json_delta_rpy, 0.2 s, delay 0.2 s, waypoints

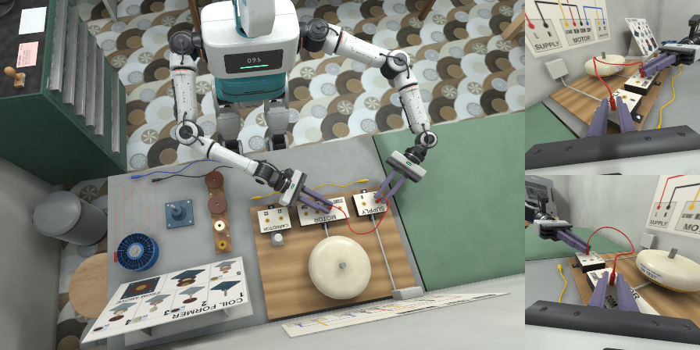R 648 198 64, 51 82 -26, 85 -53 0, 20. L 640 396 66, 63 -70 -34, -74 -67 0, 20. Base. Camera 915 -83 1135, -36 6 -93, 13 99 1

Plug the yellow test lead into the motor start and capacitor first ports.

{"right": {"position": {"x": -6.3, "y": -9.2, "z": 0.0}}, "left": {"position": {"x": -9.2, "y": 6.3, "z": 0.0}, "rotation": {"roll": 0.6, "pitch": 0.2, "yaw": 0.1}}, "base": {"forward": 0.1, "left": 0.0, "turn_left": 0.0}}
